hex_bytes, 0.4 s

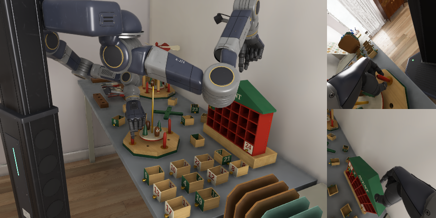R 309 196 951, 0 100 0, 57 0 82, 22, tips 15 21 124, 15 73 126, 7 43 74, -10 40 66, -21 39 59. L -113 497 963, 3 100 -1, -25 1 97, 9, tips 14 -30 124, 16 -64 126, 7 -45 63, -10 -43 57, -22 -41 52. Base. Camera 568, 1 37 93, 100 -4 0

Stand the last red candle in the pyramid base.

800800800800800800C3F80080080080080080080080080080080080080080080080580262A800800800D2D80081B8007F97EB8007F380D85780180F83480E82D844800800800
